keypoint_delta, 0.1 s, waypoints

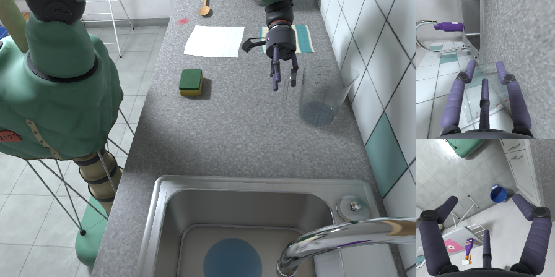R -524 338 182, 0 100 0, 100 0 -8, 102. L 159 524 618, -6 40 -91, -48 79 38, 44. Camera 618, -6 77 64, 100 8 0

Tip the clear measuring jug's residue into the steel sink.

R500500500499500499499500499 L503454561499500499499500499
